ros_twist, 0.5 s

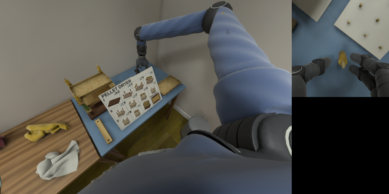R 851 -248 852, 0 0 -100, 54 84 0, 42, tips 0 -33 177, 15 32 178, -15 32 178. Base. Camera 128 -31 1482, 57 -20 -80, -33 -94 0

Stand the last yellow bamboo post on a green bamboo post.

twist: {linear: {x: -0.002, y: 0.005, z: -0.026}, angular: {x: -0.01, y: 0.01, z: 0.00}}
gripper: {position: 0.035}
thumb: {thumb_x: 0.000, thumb_y: 0.011, thumb_z: -0.002}
index: {index_x: 0.000, index_y: -0.009, index_z: -0.001}
middle: {middle_x: 0.000, middle_y: -0.009, middle_z: -0.001}
cmd_vel: {linear: {x: 0.000, y: 0.000}, angular: {z: 0.000}}
